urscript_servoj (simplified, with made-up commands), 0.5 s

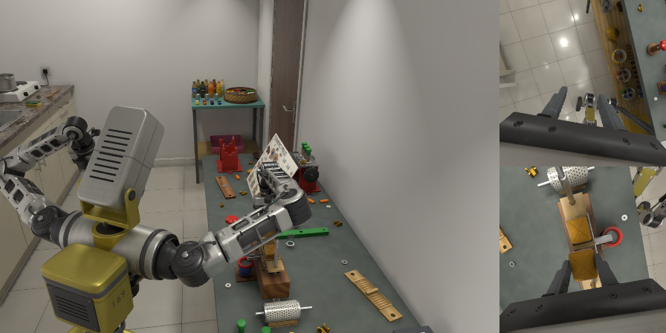R joints 119 45 -121 86 -68 96 6, 451 -302 170, -22 -12 -97, -47 88 0, 43. L joints 128 71 -75 128 -62 112 -117, 295 271 333, 30 0 -96, 0 -100 0, 57. Torso joints 354. Base. Camera -557 -591 911, 85 31 -43, 35 -94 2
right: servoj([2.0739, 0.7896, -2.1168, 1.5026, -1.1842, 1.6841, 0.1042])
right: rq_move(155)
left: servoj([2.2284, 1.2423, -1.3157, 2.2305, -1.0889, 1.9505, -2.0422])
left: rq_move(124)
set_torso([0.354])
set_base([0.000, 0.000, 0.0000])

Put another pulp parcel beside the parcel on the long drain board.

right: servoj([2.0559, 0.7768, -2.1080, 1.5107, -1.1898, 1.6609, 0.0961])
right: rq_move(160)
set_base([0.000, 0.000, 0.0004])
